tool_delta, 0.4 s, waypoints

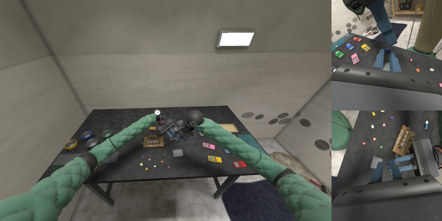R 64 571 446, -41 90 13, -60 -37 71, 24. L 62 604 475, 60 37 -71, -79 39 -47, 16. Camera 771, 0 61 79, 100 0 0

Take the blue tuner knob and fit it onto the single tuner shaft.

R484500519500500500497 L500500500500500500495
